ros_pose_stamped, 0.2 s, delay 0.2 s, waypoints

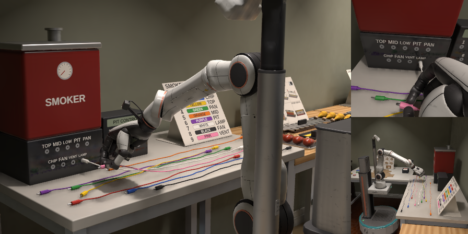R 655 45 65, 10 50 -86, 97 -23 -1, 0, tips 24 50 154, 26 77 156, 9 64 90, -14 60 81, -31 59 73. Base. Camera -614 939 522, 71 -68 -18, -69 -72 0
pose: {position: {x: 0.6546, y: 0.0447, z: 0.0648}, orientation: {x: -0.757, y: -0.598, z: -0.202, w: 0.168}}
gripper: {position: 0.0000}
thumb: {thumb_x: 0.0242, thumb_y: 0.0502, thumb_z: 0.1544}
index: {index_x: 0.0263, index_y: 0.0772, index_z: 0.1564}
middle: {middle_x: 0.0093, middle_y: 0.0640, middle_z: 0.0899}
ring: {ring_x: -0.0142, ring_y: 0.0603, ring_z: 0.0807}
little: {little_x: -0.0309, little_y: 0.0588, little_z: 0.0732}
base: {forward: 0.0000, left: 0.0000, turn_left: 0.000}

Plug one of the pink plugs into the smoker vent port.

pose: {position: {x: 0.6722, y: 0.0450, z: 0.0817}, orientation: {x: -0.822, y: -0.508, z: -0.231, w: 0.118}}
gripper: {position: 0.0005}
thumb: {thumb_x: 0.0252, thumb_y: 0.0572, thumb_z: 0.1514}
index: {index_x: 0.0272, index_y: 0.0690, index_z: 0.1524}
middle: {middle_x: 0.0093, middle_y: 0.0640, middle_z: 0.0889}
ring: {ring_x: -0.0140, ring_y: 0.0606, ring_z: 0.0801}
little: {little_x: -0.0309, little_y: 0.0590, little_z: 0.0721}
base: {forward: -0.0001, left: 0.0007, turn_left: 0.000}
